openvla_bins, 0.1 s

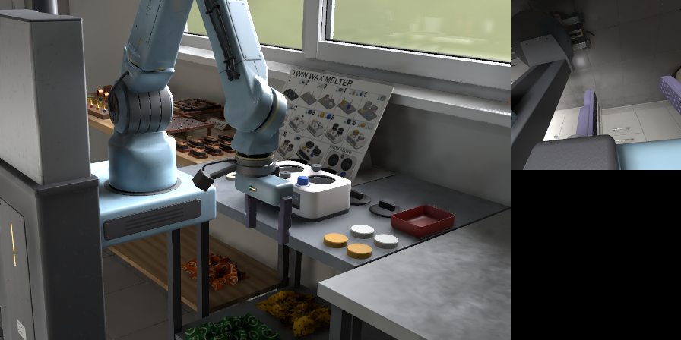R -4 87 1081, -2 96 29, 63 24 -74, 72. Base. Camera 556, 2 -96 -29

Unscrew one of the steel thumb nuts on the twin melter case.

131 125 137 128 145 133 120 128 128 128
